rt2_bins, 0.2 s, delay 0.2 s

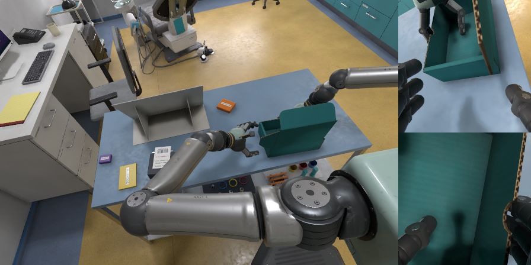R 569 -6 29, 5 46 -89, 95 24 18, 64, tips 0 -41 145, 23 41 146, 0 40 147, -23 41 146. L 463 204 139, 29 -75 -59, -87 5 -49, 94, tips 0 57 145, 23 -55 147, 0 -55 147, -23 -55 147. Base. Camera -44 410 893, 62 1 -78, -14 -98 -13

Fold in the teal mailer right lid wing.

0 128 128 128 128 128 128 116 128 128 128 128 128 128 128 128 128 128 128 128 133 112 128 128 128 128 63 128 128 128 128 128 128 128 128 128 128 128 128 128 128 128
